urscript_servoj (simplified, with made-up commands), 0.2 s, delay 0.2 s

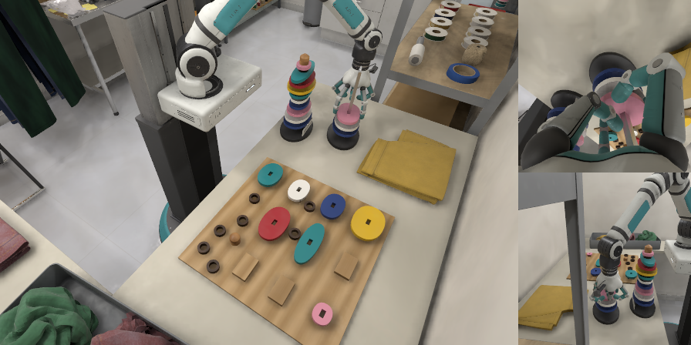R joints -46 38 96 -7 50 124, 461 383 107, 3 -12 -99, 30 -95 12, 109, tips 0 28 100, 26 -8 108, 48 65 148, -48 63 146, -26 -8 108. Torso joints 690. Base. Camera 719 -626 842, -37 54 -76, 83 56 0
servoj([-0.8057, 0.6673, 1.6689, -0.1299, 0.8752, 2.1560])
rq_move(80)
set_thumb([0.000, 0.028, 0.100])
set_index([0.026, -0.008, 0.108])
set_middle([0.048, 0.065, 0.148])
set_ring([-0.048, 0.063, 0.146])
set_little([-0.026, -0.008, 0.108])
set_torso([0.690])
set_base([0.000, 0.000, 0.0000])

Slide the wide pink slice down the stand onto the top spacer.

servoj([-0.8051, 0.6657, 1.6721, -0.1300, 0.8736, 2.1571])
rq_move(83)
set_thumb([0.000, 0.028, 0.099])
set_index([0.025, -0.008, 0.109])
set_middle([0.049, 0.067, 0.147])
set_ring([-0.050, 0.066, 0.147])
set_little([-0.025, -0.008, 0.109])
set_base([0.000, 0.000, -0.0001])
